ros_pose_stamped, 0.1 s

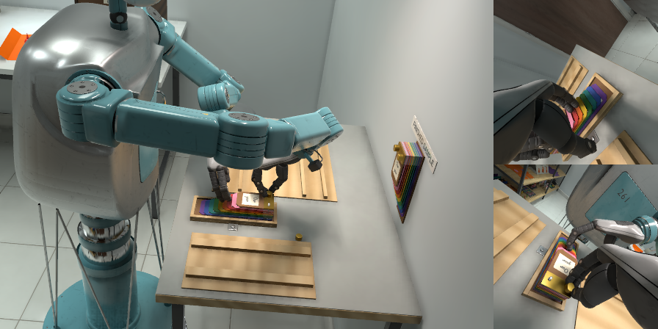R 446 -83 58, 1 -1 -100, -98 20 -1, 0, tips 4 41 121, 23 53 124, 9 55 124. L 339 -65 46, 31 -1 -95, -1 100 -1, 65, tips 15 -7 124, 21 -86 125, 4 -87 126. Base. Camera 390 -1080 808, 0 83 -56, 100 5 7
right_pose: {position: {x: 0.4461, y: -0.0829, z: 0.0584}, orientation: {x: 0.632, y: -0.775, z: 0.005, w: 0.000}}
right_gripper: {position: 0.0000}
right_thumb: {thumb_x: 0.0042, thumb_y: 0.0411, thumb_z: 0.1208}
right_index: {index_x: 0.0234, index_y: 0.0529, index_z: 0.1241}
right_middle: {middle_x: 0.0088, middle_y: 0.0547, middle_z: 0.1237}
left_pose: {position: {x: 0.3395, y: -0.0653, z: 0.0456}, orientation: {x: -0.007, y: 0.987, z: -0.005, w: 0.158}}
left_gripper: {position: 0.0653}
left_thumb: {thumb_x: 0.0148, thumb_y: -0.0065, thumb_z: 0.1244}
left_index: {index_x: 0.0211, index_y: -0.0865, index_z: 0.1251}
left_middle: {middle_x: 0.0041, middle_y: -0.0871, middle_z: 0.1257}
base: {forward: 0.0000, left: 0.0000, turn_left: 0.000}

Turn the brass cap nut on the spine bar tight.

right_pose: {position: {x: 0.4482, y: -0.0826, z: 0.0555}, orientation: {x: 0.422, y: -0.907, z: 0.003, w: -0.003}}
right_thumb: {thumb_x: 0.0189, thumb_y: 0.0716, thumb_z: 0.1059}
right_index: {index_x: 0.0194, index_y: 0.0365, index_z: 0.1170}
right_middle: {middle_x: 0.0048, middle_y: 0.0380, middle_z: 0.1155}
left_pose: {position: {x: 0.3401, y: -0.0648, z: 0.0430}, orientation: {x: -0.006, y: 0.988, z: 0.000, w: 0.155}}
left_gripper: {position: 0.0662}
left_thumb: {thumb_x: 0.0149, thumb_y: -0.0062, thumb_z: 0.1245}
left_index: {index_x: 0.0210, index_y: -0.0866, index_z: 0.1251}
left_middle: {middle_x: 0.0046, middle_y: -0.0893, middle_z: 0.1261}
base: {forward: 0.0000, left: 0.0001, turn_left: 0.000}
